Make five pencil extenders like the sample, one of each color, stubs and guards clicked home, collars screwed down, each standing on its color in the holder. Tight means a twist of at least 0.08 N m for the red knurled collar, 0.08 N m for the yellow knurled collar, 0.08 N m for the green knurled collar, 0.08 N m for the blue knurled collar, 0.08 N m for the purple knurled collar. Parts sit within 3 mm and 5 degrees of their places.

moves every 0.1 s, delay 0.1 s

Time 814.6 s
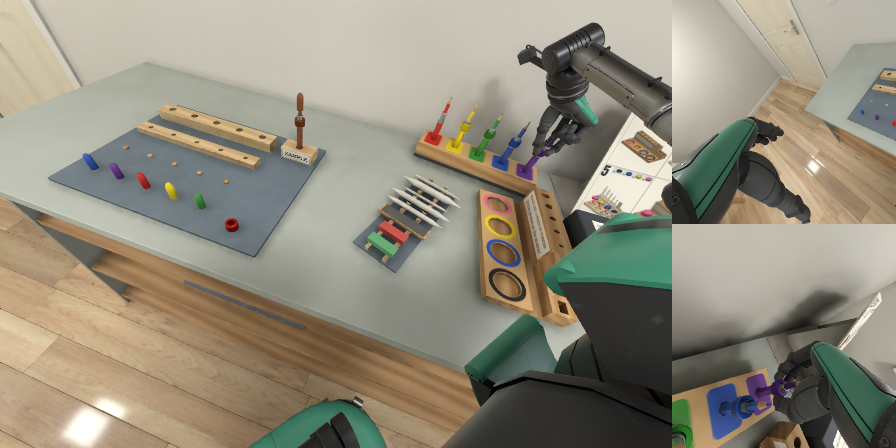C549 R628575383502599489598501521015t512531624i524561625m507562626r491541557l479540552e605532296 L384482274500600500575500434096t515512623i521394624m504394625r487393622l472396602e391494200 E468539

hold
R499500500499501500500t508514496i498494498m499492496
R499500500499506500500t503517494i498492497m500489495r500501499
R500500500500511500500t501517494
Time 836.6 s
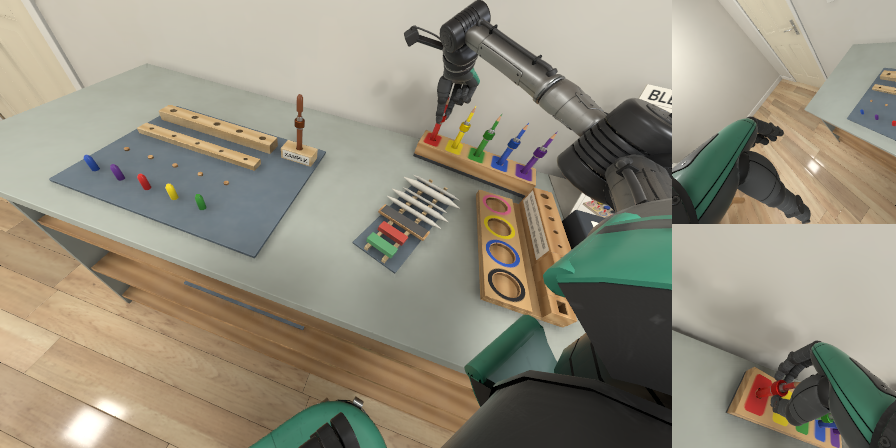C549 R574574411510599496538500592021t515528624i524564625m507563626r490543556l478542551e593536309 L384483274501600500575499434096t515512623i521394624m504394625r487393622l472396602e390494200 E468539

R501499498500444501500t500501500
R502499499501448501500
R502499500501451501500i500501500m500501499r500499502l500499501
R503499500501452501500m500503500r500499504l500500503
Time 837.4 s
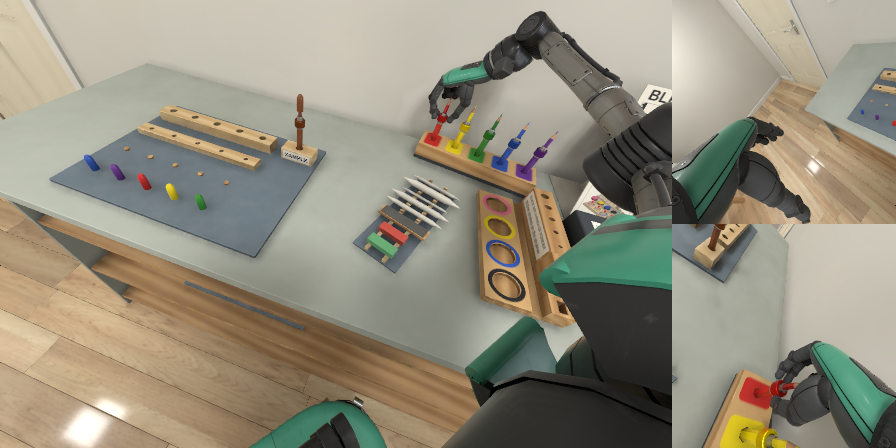C549 R575574410505599512416498555023t515528624i524565625m507566626r490542560l478541554e590535312 L384483274500600500575500434096t515512623i521394624m504394625r487393622l472396602e390494200 E468539

Rr500499505l501499504
Rr500500502l500500502
Rr500500502
Rt500504500i499495500m500494499l500500501
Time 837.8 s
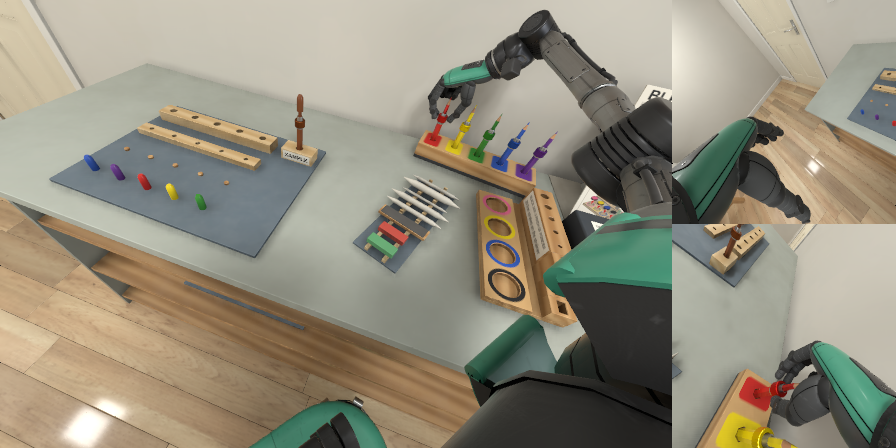C549 R575574410505599512415498553023t515528624i524565625m507566626r490540565l478539558e590535312 L384483274500600500575500434096t515512623i521394624m504394625r487393622l472396602e390494200 E468539

R501500498500502500500
R502500498500513500500i500495500m500495500
R501501499500530500500t500499500i500495500m500501500
R499501499500543500500t500503499i500499499m500499499
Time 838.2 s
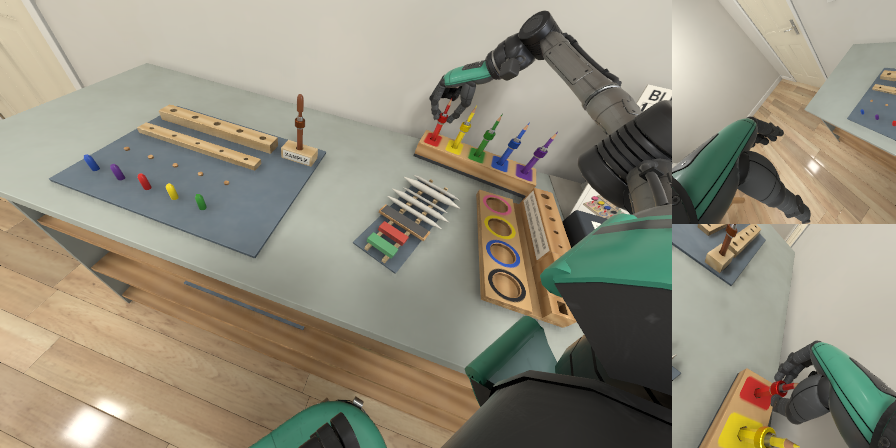C549 R575574410507599511423498564017t515530624i524561626m507563626r490540566l478539559e595535307 L384483274501600500575499434096t515512623i521394624m504394625r487393622l472396602e390494200 E468539

R498501499500548501500t501507498i499498499m499496498r500500498l501500499
R499500501501549501500t501512497i499497498m499493497r500500497l501500497
R499500502500551500500t502511497m499492497
R499500502500554500500r500500497
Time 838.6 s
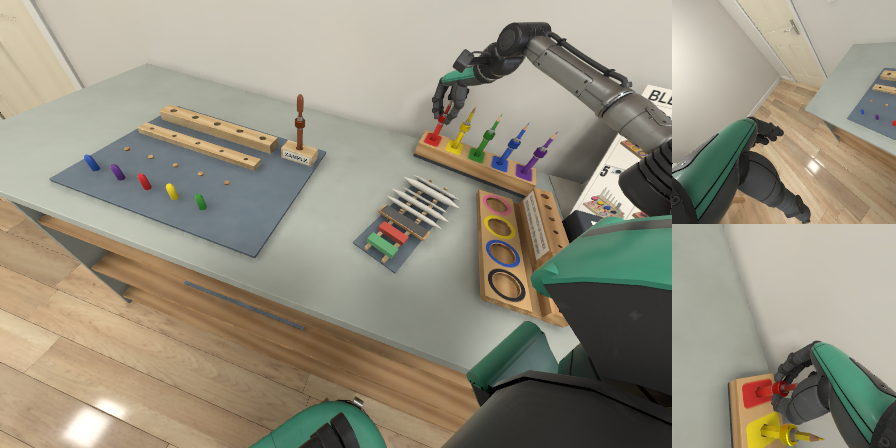C549 R575574410510599504481498598015t515532624i524560625m506563625r490540564l479539557e599534304 L384483274500600500575499434096t515512623i521394624m504394625r487393622l472396602e390494201 E468539

R499500502500557500500t501509498i499496499r500500497l501501498
R499499502500560500500l501501498
R500499501500558500500r500500497l500501498e455501531
R500500501500552500500
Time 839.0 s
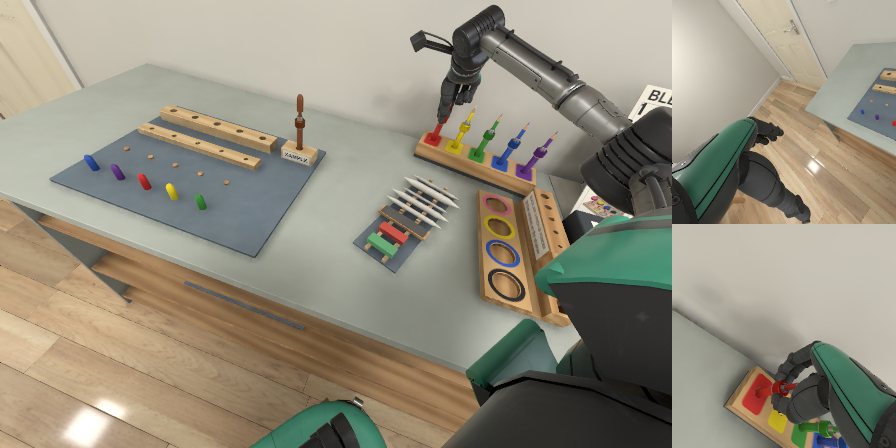C549 R574574410507600495559500580015t515532624i524560625m506563625r491540561l480540555e586536315 L384483274500600500575500434096t515512623i521394624m504394625r487393622l472396602e390494200 E468539

R500499500500547500500r500500497l500500498
R499499499499533499500
R499499498499515499500r499501498l500501498
Rt500508498m500494498
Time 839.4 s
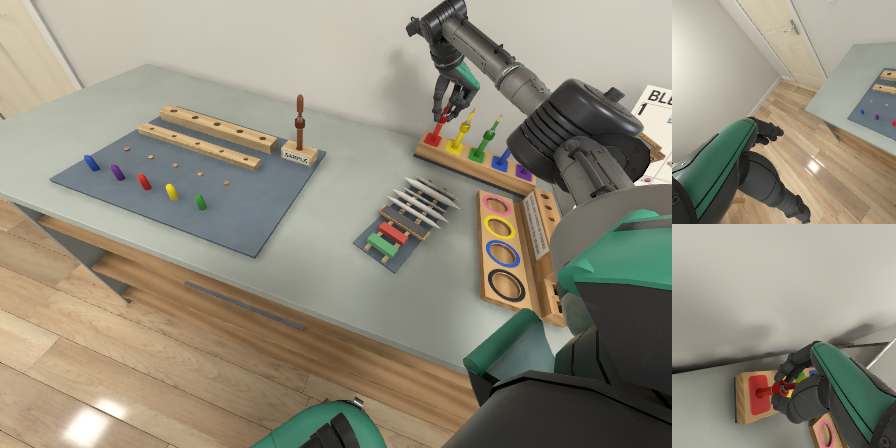C549 R574575410503600491593501536015t515532624i524560625m506563625r491540558l479540553e569535322 L384483274500600500575499434096t515512623i521394624m504394625r487393622l472396602e390494200 E468539

Rt500505498i500498499m500495498l500501499
Rt500505499r500501499
Rt500502499i500499499m500498499
R499499499500498500500t500501500i499500500m500501500r500499500
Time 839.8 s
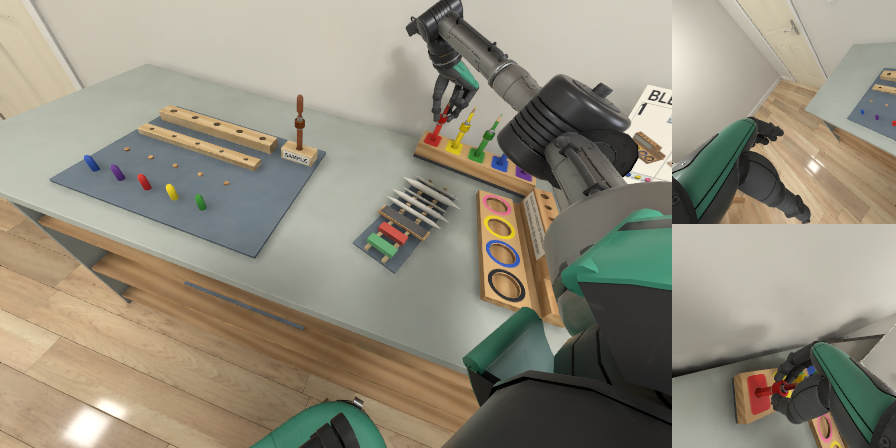C549 R574575410503600491593500536016t515531624i524560625m506563625r490542557l478541552e569535322 L384483274500600500575500434096t515512623i521394624m504394625r487393622l472396602e390494200 E468539

R500500500500484500500t500499500i500501500r500499501
R500500499499465499500t500498500i500502500m500501500
R501500498499452499500t500498500i500502500m500502500
R500500498500444499500e553497469
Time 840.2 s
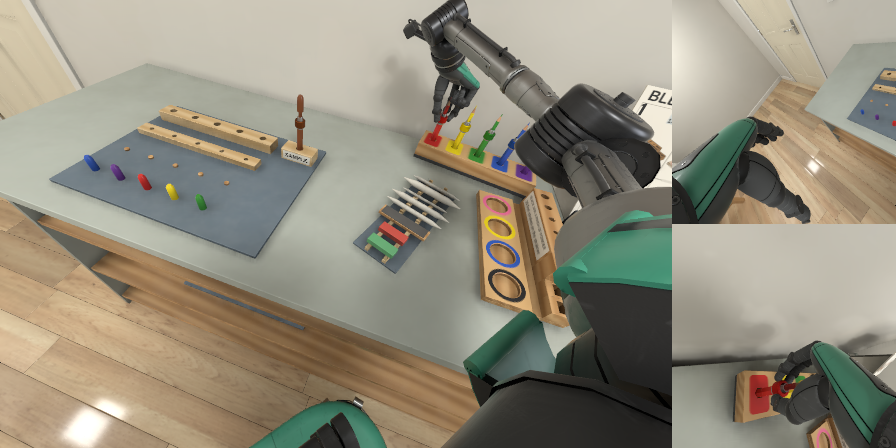C549 R574575410507599492577499564019t515529624i524562625m506564625r490541557l478541552e584537316 L384483274501600500575499434096t515512623i521394624m504394625r487393622l472396602e390494200 E468539

R500500498500441499500i500502500m500501500r500500501l500499501
R500500497499440499500r500500502
R500499497500442500500l500500502
R501499498500446500500i500501500r500500503l501499502
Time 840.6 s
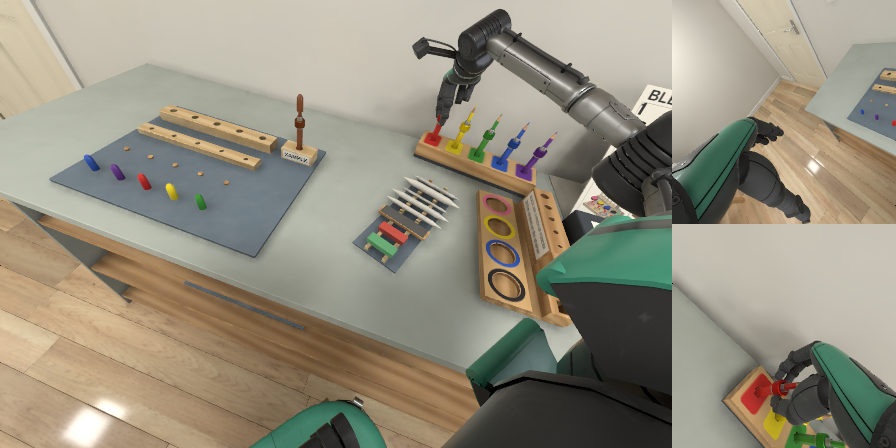C549 R574575410514599501503499600022t515529624i524564625m506566625r490541559l478540553e599535305 L384483274501600500575499434096t515512623i521394624m504394625r487393622l472396602e390494201 E468539

R502498499500450500500t500499500r500500503l501498503
R502499500500451501500r500500504l501498503
R502499500500451501500r500501503
R502499500501457501500m501500500r500500502l500500502
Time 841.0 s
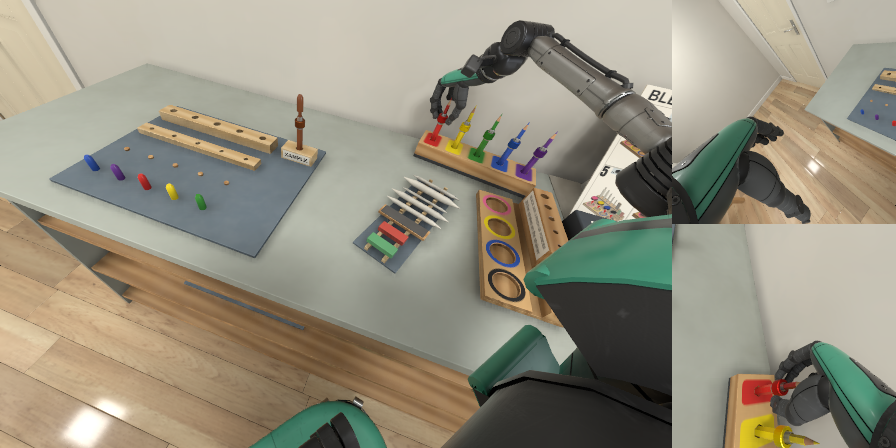C549 R575574410511599510436499577023t515528624i524565625m506566625r490540563l479538556e597535306 L384483274500600500575500434096t515512623i521394624m504394625r487393622l472396602e390494201 E468539

R500499500501475501500r500500502l500500502
R500500500500491500500r500500502
R500499499r500500502
Rl500501501
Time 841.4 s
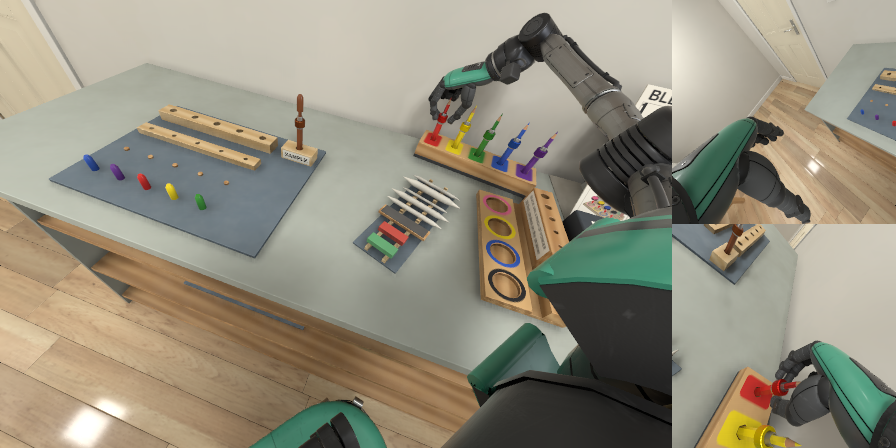C549 R575574410507599514415498553023t515528624i524565625m507566625r490541565l479538558e592536310 L384483274500600500575499434096t515512623i521394624m504394625r487393622l472396602e390494200 E468539

Rt500503500i500498500m500496500l500501501
R500499500500502500500t500504500i500497500m500495500
R499499500500508500500i500497501m500495500
R499499500500525500500t500499501i500497501m500499500
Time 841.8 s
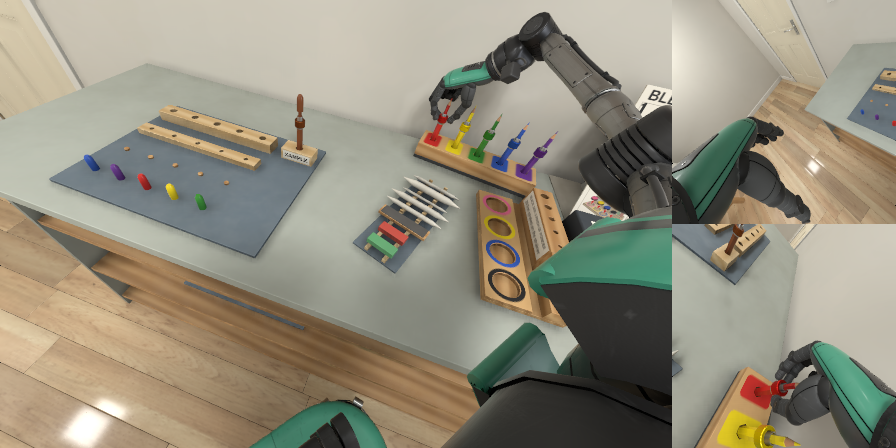C549 R575574410507599514416498555019t515530624i524563625m507563626r490541566l479539559e593536309 L384483274500600500575499434096t515512623i521394624m504394625r487393622l472396602e390494200 E468539

R499500499500540500500t500499500i500496500
R498500499500547501500i500496500
R498500500501549501500t500505499i499497499m499496499
R499500502501550501500t501510498i499497499m499493498r500500497l500500498
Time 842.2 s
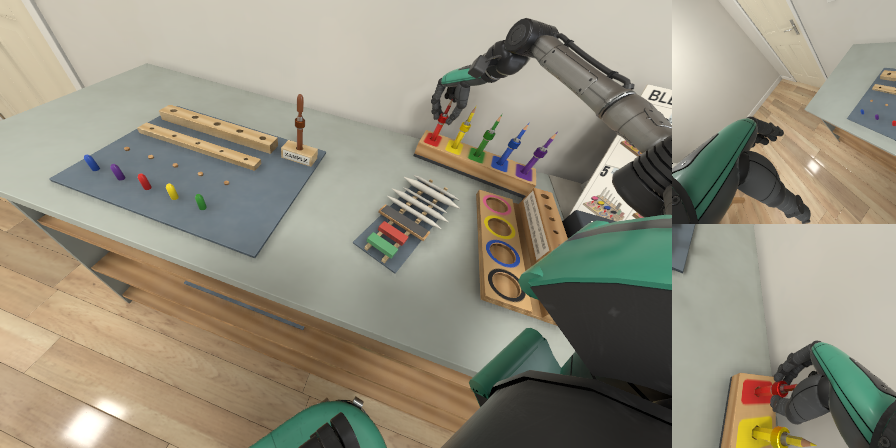C549 R574574409512599507459499591018t515529624i524560626m507564626r490541566l479539559e600535303 L384483274500600500575499434096t515512623i521394624m504394625r487393622l472396602e390494201 E468539

R499500502500555501500t501513497i499496498m499491497l501500497e487499513
R500499502500559501500t501511497
R500499502500561500500i499495498m500491496r500500497l501501498
R500499501500559500500t500510497m500490496l501500498
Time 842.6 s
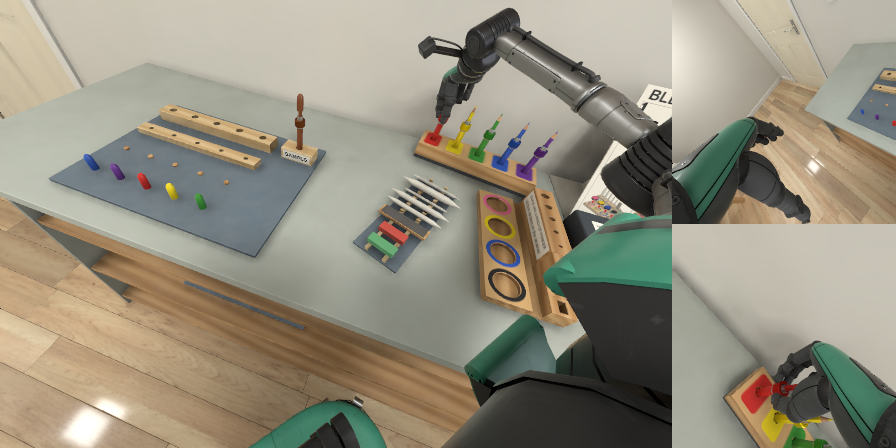C549 R574574410511599497537499593015t516532624i524559625m506564626r490541563l479539557e591535311 L384482274500600500575499434096t515512623i521394624m504394625r487393622l472396602e390494200 E468539

R500498500500552500500r500500497l500500498
R500499499499546500500
R500499499499537500500r500500497l500500498e449490521
R499498498499520499500
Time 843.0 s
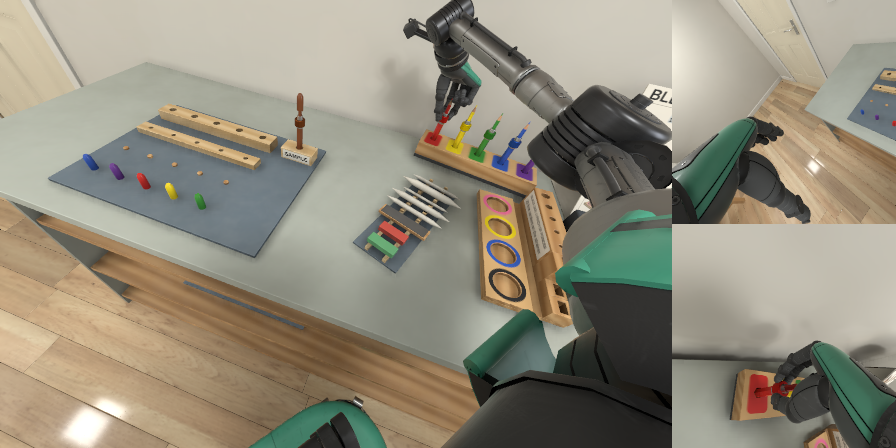C549 R574574410504599490589501545015t516532624i523559625m506563626r490540560l479540554e571534322 L384482274500600500575500434096t515512623i521394624m504394625r487393622l472396602e390494200 E468539

R499498498
R499499498499501500500t499510497i499496499r499501498l500501498
hold
hold
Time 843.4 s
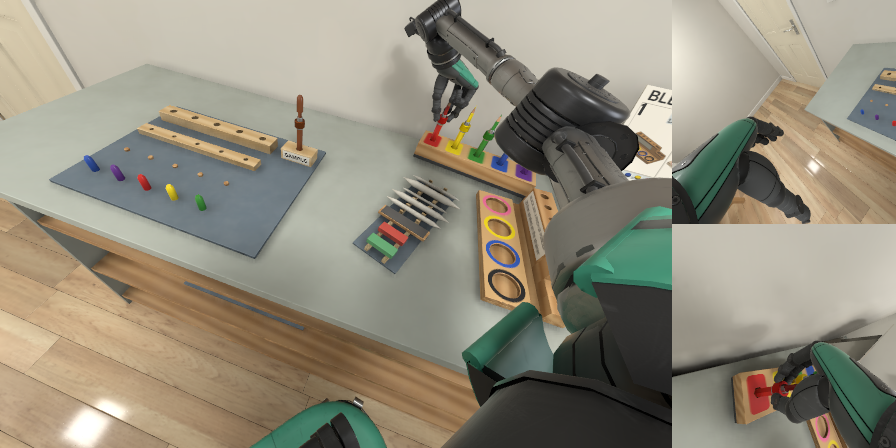C549 R574575410504599489594500535015t516532624i523559625m506563626r490541558l479540552e567533323 L384483274500600500575499434096t515512623i521394624m504394625r487393622l472396602e390494200 E468539

R499499498500499501500t499506498i500497499m500494498
R499499498500495501500t500501500i500499500m500499500r500500501l500500501
R499499498499479500500t500499500i500501500m500501500
R499499498499463499500t500498500i500502500m500502500
